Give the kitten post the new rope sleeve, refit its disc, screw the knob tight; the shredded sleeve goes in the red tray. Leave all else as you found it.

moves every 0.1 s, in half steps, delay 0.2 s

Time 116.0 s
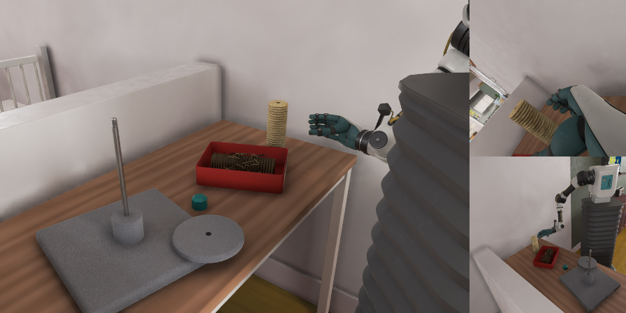C526 R555603511402505518518498598086t515497625i521597625m504597625r488598622l473597606e632532464

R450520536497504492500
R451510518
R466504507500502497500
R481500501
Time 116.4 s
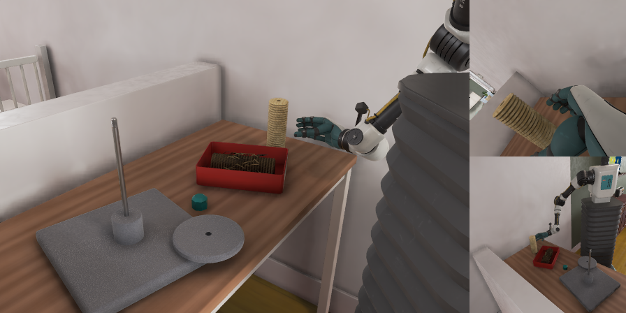C526 R547609522403512521521500598086t515497625i521597625m504597625r488598622l473597606e622536467

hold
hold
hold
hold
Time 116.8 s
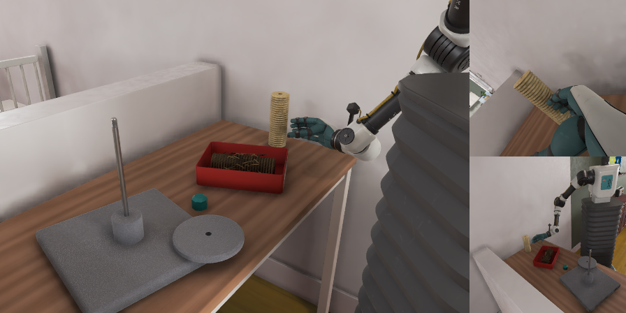C526 R544610523403513521521500598086t515497625i521597625m504597625r488598622l473597606e619537467

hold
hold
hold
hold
